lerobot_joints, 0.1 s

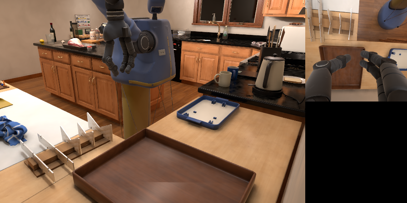R joints 8 136 -24 95 -71 47 2, 456 -821 333, 1 5 -100, 6 100 6, 25, tips 0 -26 176, 15 21 178, -15 21 178. Torso joints 594. Base. Camera 1023 -1420 537, -53 76 -38, 82 57 1
{"j1.pos": 7.7, "j2.pos": 136.5, "j3.pos": -24.5, "j4.pos": 94.8, "j5.pos": -71.0, "j6.pos": 47.5, "j7.pos": 2.5, "grip.pos": 16, "thumb_x.pos": 0.0, "thumb_y.pos": -26.1, "thumb_z.pos": 176.5, "index_x.pos": 15.2, "index_y.pos": 21.4, "index_z.pos": 177.7, "middle_x.pos": -15.2, "middle_y.pos": 21.4, "middle_z.pos": 177.7, "t1.pos": 593.7, "forward.pos": 0.0, "left.pos": 0.0, "turn_left.pos": 0.0}

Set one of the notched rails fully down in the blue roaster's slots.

{"j1.pos": 7.0, "j2.pos": 136.4, "j3.pos": -28.8, "j4.pos": 90.2, "j5.pos": -71.0, "j6.pos": 48.2, "j7.pos": -3.2, "grip.pos": 9, "thumb_x.pos": 0.0, "thumb_y.pos": -16.1, "thumb_z.pos": 173.5, "index_x.pos": 15.2, "index_y.pos": 14.4, "index_z.pos": 175.7, "middle_x.pos": -15.2, "middle_y.pos": 14.4, "middle_z.pos": 175.7, "t1.pos": 593.7, "forward.pos": -0.1, "left.pos": 0.2, "turn_left.pos": 0.0}
